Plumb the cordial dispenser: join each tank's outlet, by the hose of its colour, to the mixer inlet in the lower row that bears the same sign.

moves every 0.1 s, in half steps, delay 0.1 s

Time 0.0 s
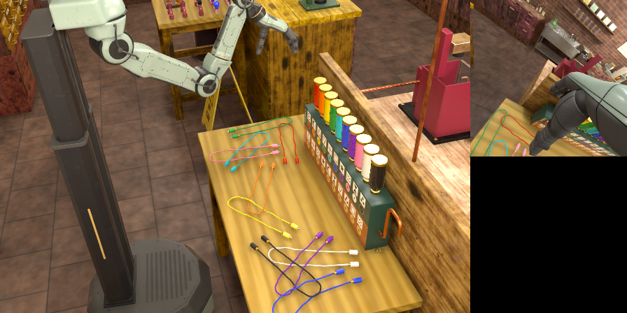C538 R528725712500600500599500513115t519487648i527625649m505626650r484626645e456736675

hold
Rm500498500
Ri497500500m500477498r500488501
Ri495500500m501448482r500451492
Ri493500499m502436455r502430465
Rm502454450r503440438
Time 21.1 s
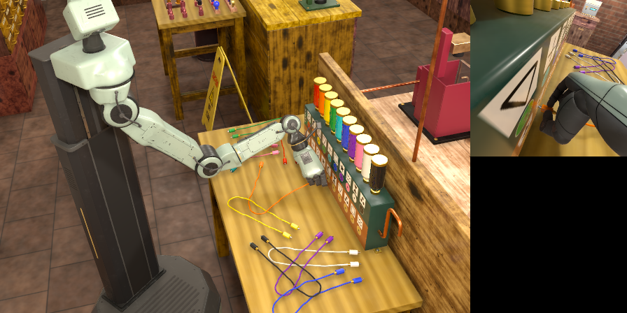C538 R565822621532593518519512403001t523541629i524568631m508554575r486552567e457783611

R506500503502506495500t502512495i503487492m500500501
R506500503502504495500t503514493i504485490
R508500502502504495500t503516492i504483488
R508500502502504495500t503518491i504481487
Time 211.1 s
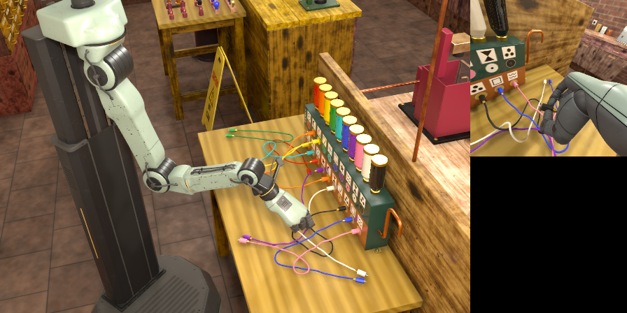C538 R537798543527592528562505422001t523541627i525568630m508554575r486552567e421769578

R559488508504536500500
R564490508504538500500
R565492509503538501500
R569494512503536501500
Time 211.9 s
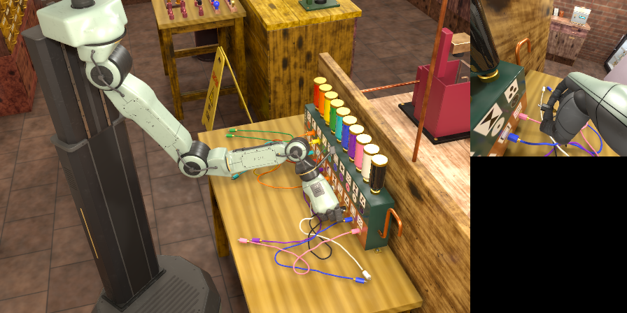C538 R568797547538591514513510401001t523541627i525568630m508554575r486552567e451756580

R541514511502514499500
R525508507499508498500
R510504501
R502500499t503517492i503483490
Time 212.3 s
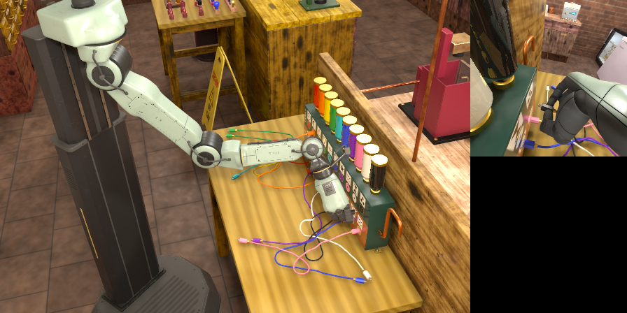C538 R576800549540591511503511401001t523541627i525568630m508554575r486552567e462748582

Rt503512495i503487493m500500499r500500499
R500500500t502508497i501491495
Rt502507497
hold
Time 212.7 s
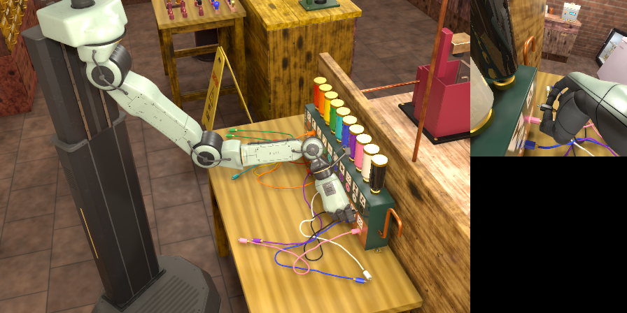C538 R576800549540591511503511401002t523540628i526569630m508554574r486552566e463748582

Ri501492496m500500501r500500501
hold
R503500501
R511498503501496502500
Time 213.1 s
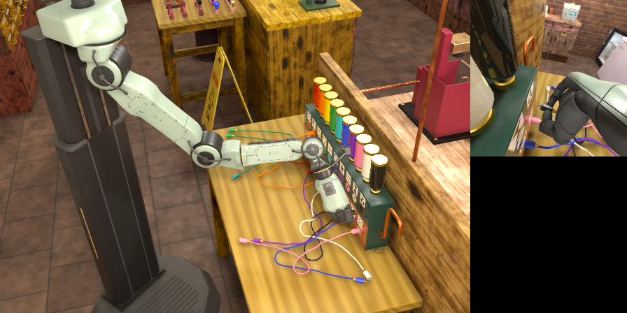C538 R576800549540591511503510401003t524540628i524568630m508554575r486552567e463748582

R516498507
R514500504
R511500503
R508498502
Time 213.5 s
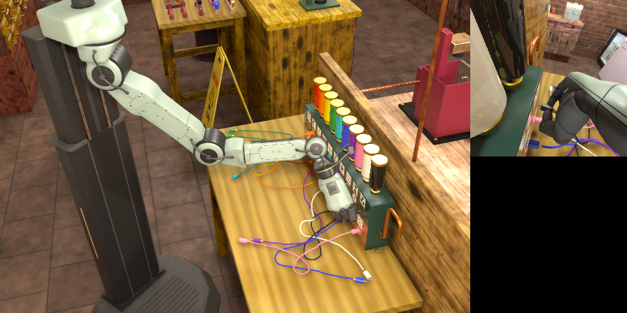C538 R579800550539591512505511401003t524540628i525568630m508554575r486552567e465746582

R505498502
R507494501500500496500t501509497i502491495
R508492502501500493500t501511496i502489494
R509494504502500492500t502513494i503487492
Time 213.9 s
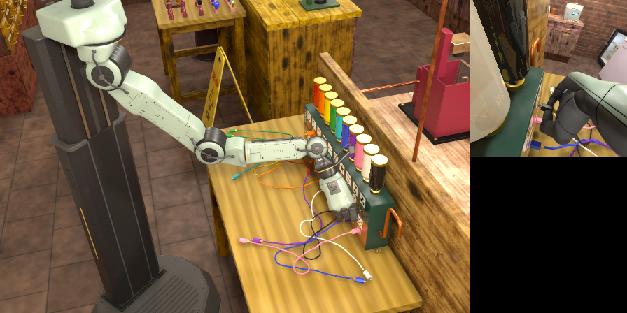C538 R580799550541591512505511401003t523540628i525569630m508554575r486552567e466745582

R512496505501500493500t502515493i503485491
R512496505500500496500t503517492i503483489
R516494507502500495500t503518491i502481487
R519494510502500495500
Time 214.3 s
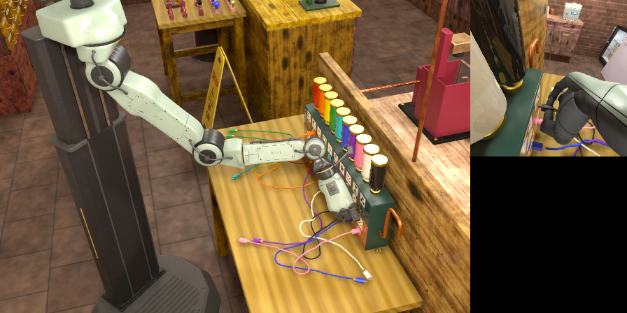C538 R580799550544589512504512401002t522541627i526569630m508554575r486552567e465746582

R519494510502500495500i503481488
R522494511502500495500t504518491i504481489
R525494511500498496500
hold
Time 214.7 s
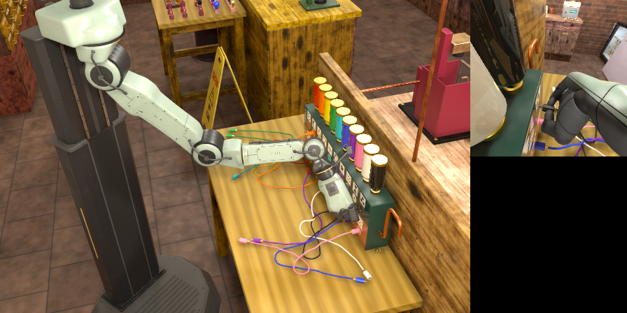C538 R581799550547587513503513401001t521541627i525569629m508554575r486552567e464746582

hold
R501496506
R482498501499496498500
R478504494501488497500
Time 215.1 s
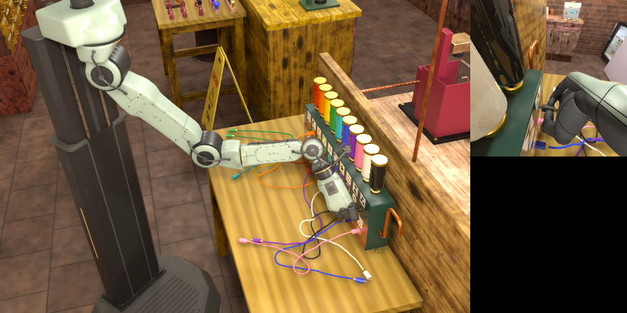C538 R580798551548587513505512401001t522541627i525569630m508554575r486552567e463748582

R483500491502480495500t502517491i503483490
R491498491500484496500t502514494i503486493
Rt501510496i501489495m500500499r500500499
Rt501507497i499492496
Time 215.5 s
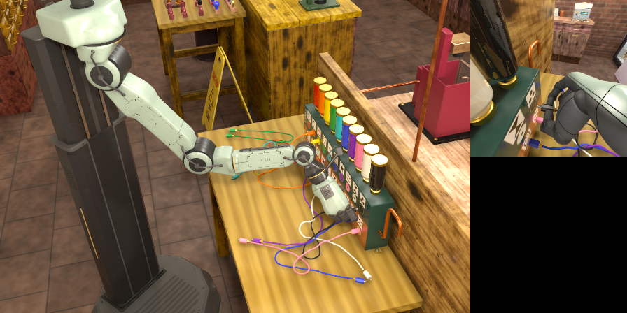C538 R577799550549585519516512402001t522541628i528568630m508554575r486552567e456753580

hold
Rm500500501r500500501
hold
R500498500500504504500
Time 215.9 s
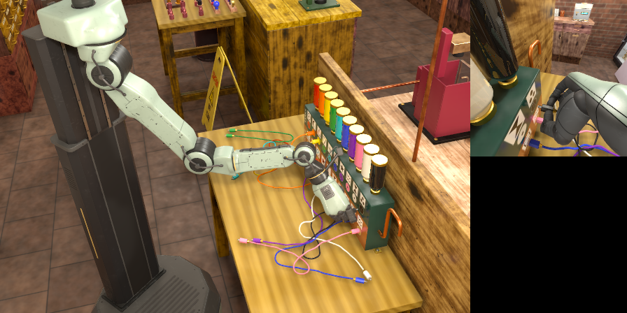C538 R578799550549585518515512402002t522540628i525569630m508554575r486552567e456753580

R503500501497510511500
R506502503496514514500t501509496i501491495
R505502504496516514500t501508496
R505498504497510511500
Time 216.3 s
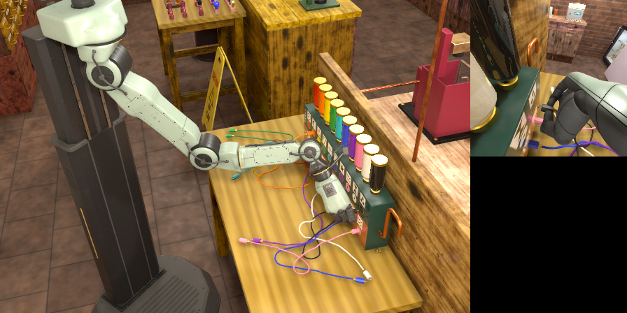C538 R578799550543589513506511401002t522540628i524569630m508554576r486552567e461749581

R505498502t501508497
R507500501
R510500501
R508500502
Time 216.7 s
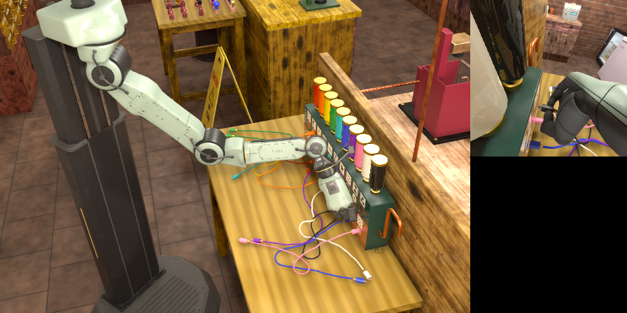C538 R579799550541591511503511401003t521540627i524568630m508554576r486552567e465745582

R508500502
R508498502501500497500
R509494504502500495500t502510496i502490495
R509494504502500495500t502512495i502488493
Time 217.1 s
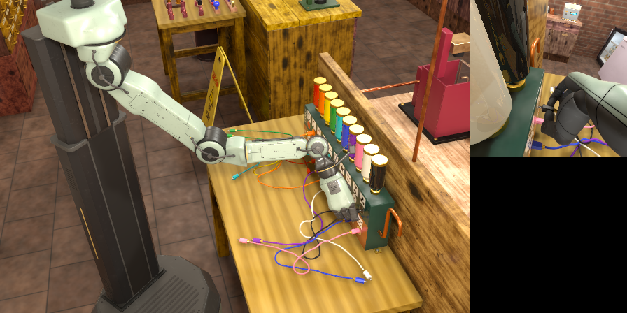C538 R580799551541590511503511401002t521540627i524569630m508554576r486552567e467744582

R510498506502500495500t503514494i503486492
R512500505502498495500t503516493i503484491
R512498505500498496500t504518491i504482489
R515498506t504519490i502481488
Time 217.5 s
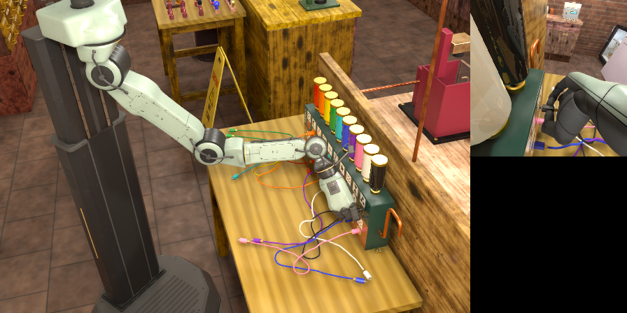C538 R581799551545589512504512401001t520541627i527568630m508554576r486552567e465745582

R516498507501500497500
R516498507502498495500
R518498508t506518491
R521496509
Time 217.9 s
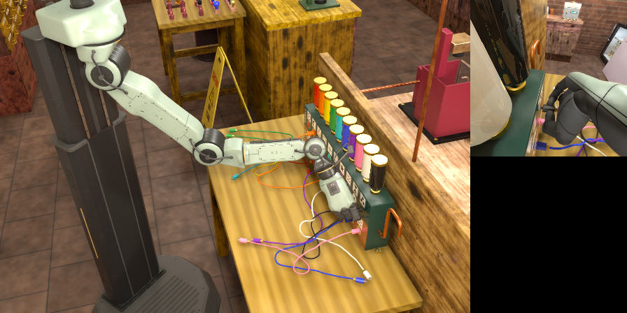C538 R582799551547587513504512401001t519541627i526568629m508554576r486552567e465746582

R522496511499500498500
R522496511
hold
R518496508500498500500
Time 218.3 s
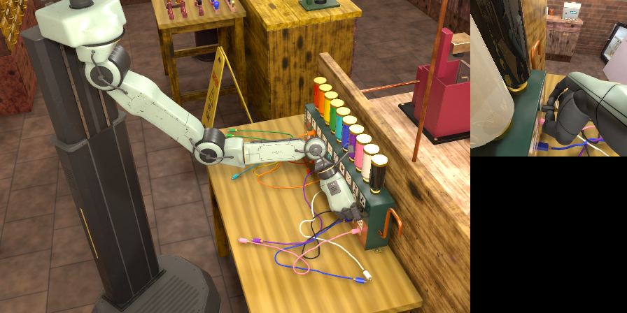C538 R583799551548587512503512401001t519541627i526568629m508554576r486552567e465745582

R514496508
hold
R508498507
R499500503t505516492i502483491
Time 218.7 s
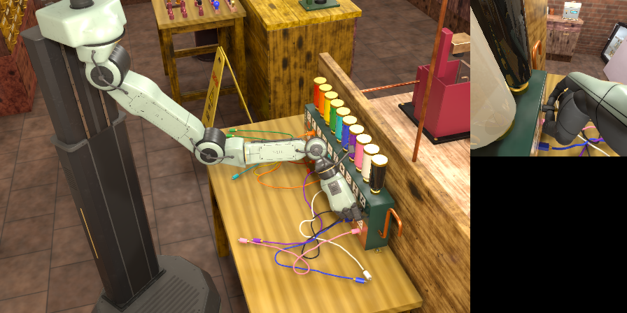C538 R583799551548587513504512401001t519541627i526568629m508554576r486552567e466745582

R497500502t502508497i501492497
R498500501t499500500i500499500
Ri500500499
Rt499499499i500500499
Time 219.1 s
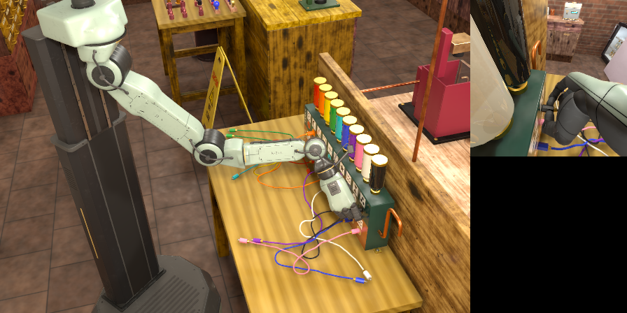C538 R583799551548587513504512401003t519540628i526570630m508554576r486552567e465746582

Ri500500499
Rt500498499i500501499
Rt500495501i499505500m500499502r500499502
Rt502495501i499507501m500499506r500498506
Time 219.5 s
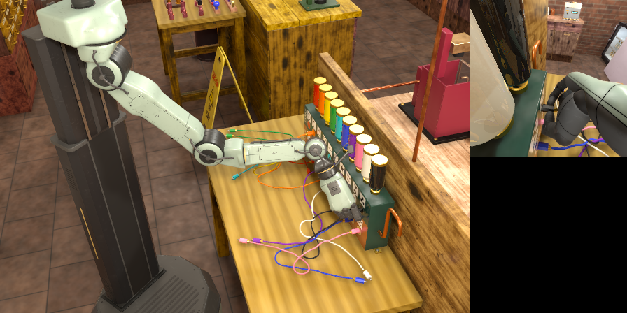C538 R583799551547587513504512401005t519538627i526571629m508554576r486552567e465746582

Rt503497501i498506501m500500507r500499506
Rt503500501i499502501m500500507r500499506
Rm500500507r500499506
Rm500499506r500498505
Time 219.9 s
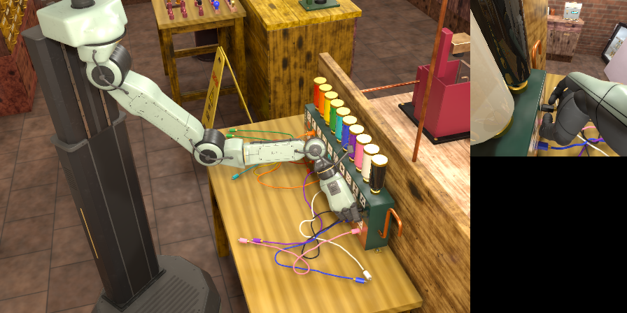C538 R583799551547587513504512401012t522535628i524578630m508553584r486550575e465746582

Rt500501500i499500500
Rm500499502r500499502
hold
R500492500e498494501
R500478500e498478501
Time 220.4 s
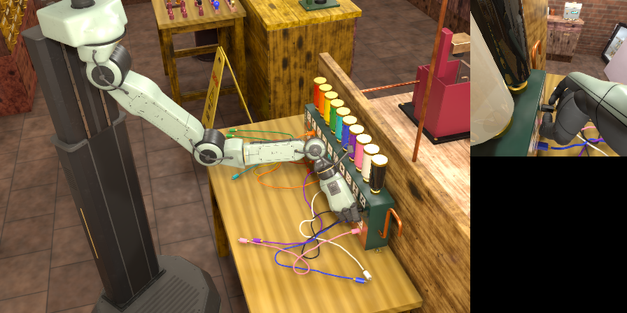C538 R583799551547587513504512401010t522535629i523577630m508552589r486548580e465746582

R500466500e500464500
R499462498e500460500
R499468498e498466501
R500484500e498482501
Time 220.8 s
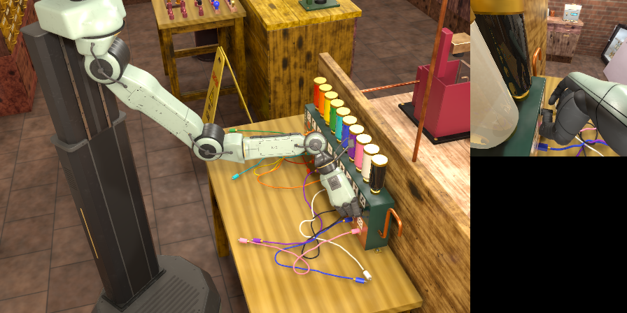C538 R583792551548587513504512401010t522536629i523577630m508552589r486548580e465740582

hold
R500500500
hold
hold
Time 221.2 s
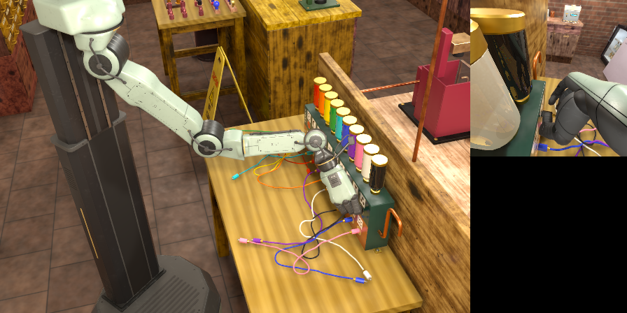C538 R583790551547587513504512401010t522536629i523577630m508552589r486548580e465737582

R489498497499500498500
R477498492t500498500i500502500
R467498491500492500500
R462496494500482500500
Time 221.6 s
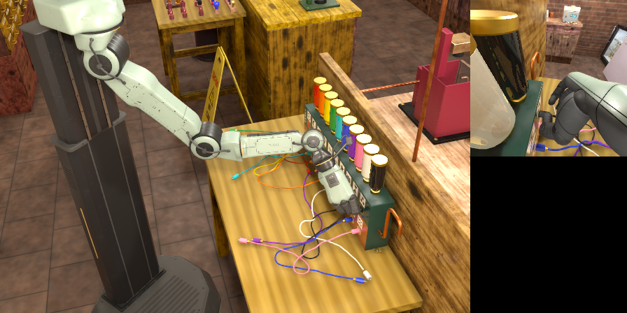C538 R580790550548587512504512401010t522535629i523578631m508552589r486548580e462740582

R458498503500472500500
R457500513500464500500
R459502521500462500500
R461502529499462498500
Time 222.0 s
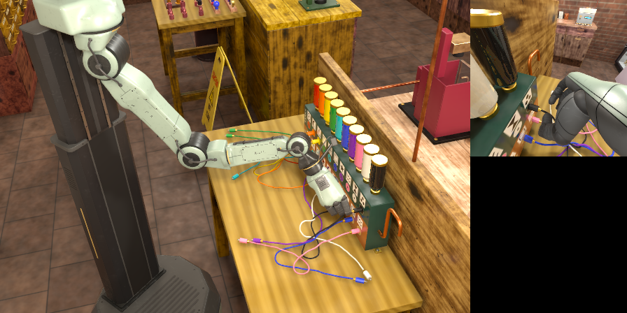C538 R571789551544587521524511404013t522534629i523579631m508552589r486548580e450748580

R465502531497462499500
R467504532498462501500
R468504534500460500500
R468504534500460500500
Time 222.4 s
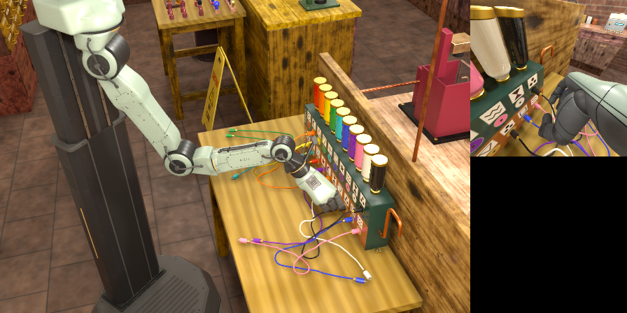C538 R563790559536587532551510415013t522534629i523579631m508552589r486548580e439754580

R468504534500462500500
R468504534500462500500
R468504534500462500500
R469504535500462500500
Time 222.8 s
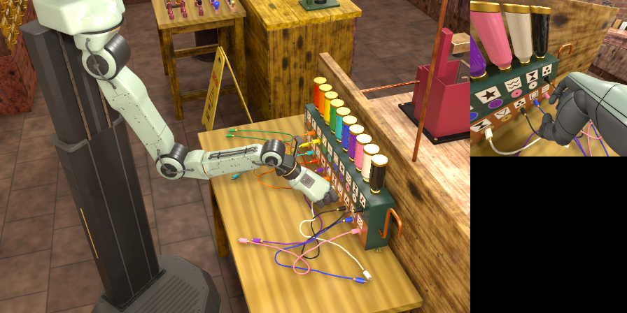C538 R555791567526588541574509433013t522534629i523579631m508552589r486548580e433757580

R469504535500462500500
R469504535500462500500
R469504535502462499500
R469504535502462499500
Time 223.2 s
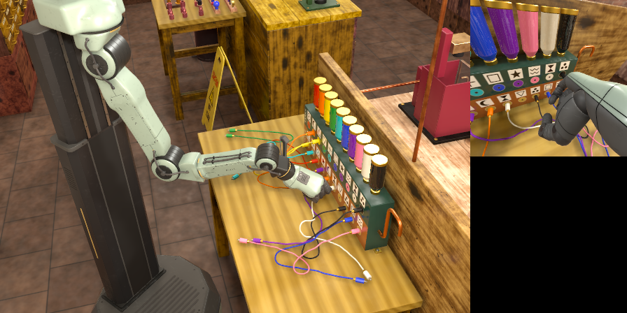C538 R548792575513588545590508457013t522534629i523579631m508552589r486548580e429758579

R469504535500462500500
R469504535500462500500
R469504535500462500500
R469504535500462500500
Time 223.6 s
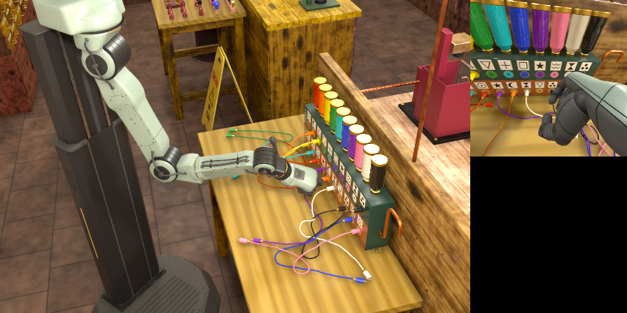C538 R540793583500588547599508485013t522534629i523579631m508552589r486548580e428759579

R470504537500462500500
R470504537502462499500
R469504535502460499500
R469506535500460500500
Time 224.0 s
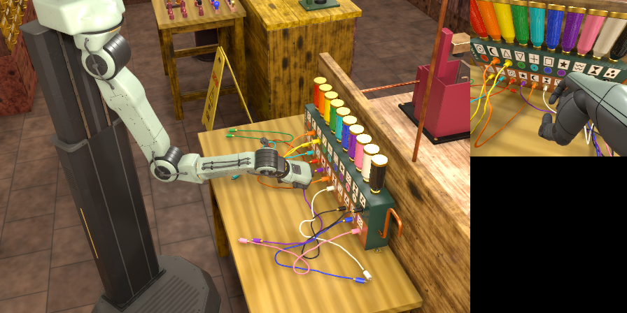C538 R533794591488588545599506514013t522534629i523579631m508552589r486548580e429758579

R470506537500462500500
R469508538502462499500
R468508536502462499500
R469508535500462500500
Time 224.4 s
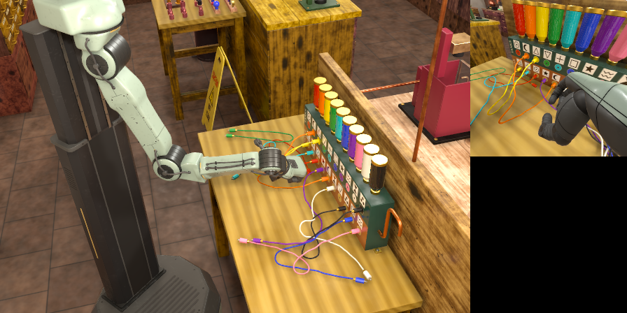C538 R525795599476589539590505543013t522534629i523579631m508552589r486548580e431758579

R469510535500462500500
R469510535502462499500
R468510536500462500500
R468510536500464500500
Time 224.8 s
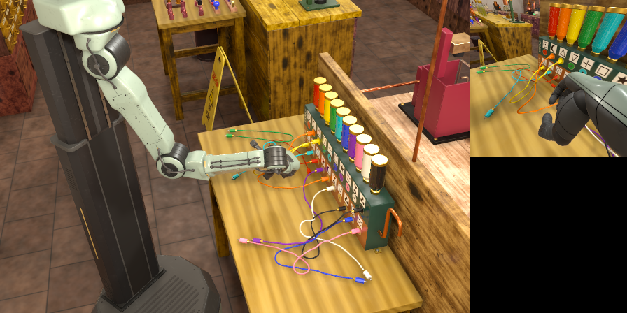C538 R518797607466589531573505568013t522534629i523579631m508552589r486548580e434757581

R469512535502464499500
R469512535502462499500
R469512538501462502500
R468514536501462502500
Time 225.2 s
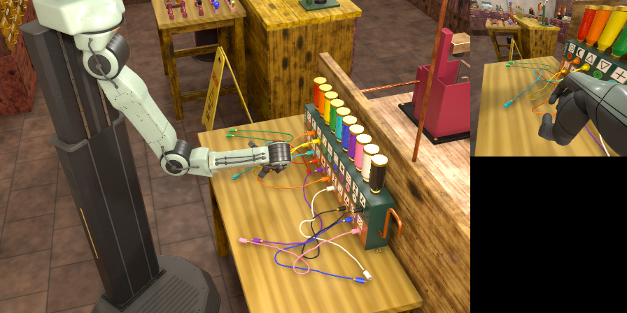C538 R510800614460589520551504586013t522534629i523579631m508552589r486548580e437756584

R469514535502462499500
R469514535502462499500
R468514536502462499500
R469516535502462499500
